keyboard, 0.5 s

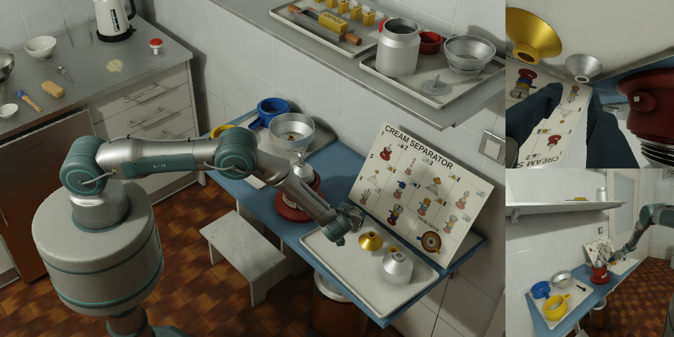R 245 1365 1296, 24 60 77, -91 -13 38, 45. Base. Camera 1449, -3 67 74, 100 4 0

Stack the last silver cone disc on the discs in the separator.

> d12 f29 w21
